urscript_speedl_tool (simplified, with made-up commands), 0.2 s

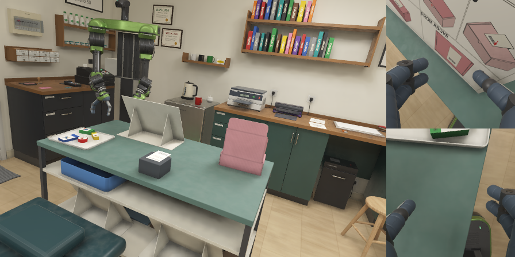R -599 469 1660, -5 95 -31, -99 0 15, 97, tips 0 -57 145, 12 56 147, -12 56 147. L -316 447 1697, 33 85 -41, -93 23 -28, 60, tips 0 39 145, 12 -38 146, -12 -38 147. Base. Camera 1439, 4 29 96, 99 -12 0

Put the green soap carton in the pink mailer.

right: speedl(in_tool([0.206, 0.003, 0.068, -0.01, -0.01, 0.00]), a=5)
right: rq_move(58)
right: set_thumb([0.000, 0.000, 0.000])
right: set_index([0.000, 0.000, 0.000])
right: set_middle([0.000, 0.000, 0.000])
left: speedl(in_tool([0.000, 0.000, 0.000, 0.00, 0.00, 0.00]), a=5)
left: rq_move(134)
left: set_thumb([0.000, 0.000, 0.000])
left: set_index([0.000, 0.000, 0.000])
left: set_middle([0.000, 0.000, 0.000])
set_base([0.000, 0.000, 0.00])
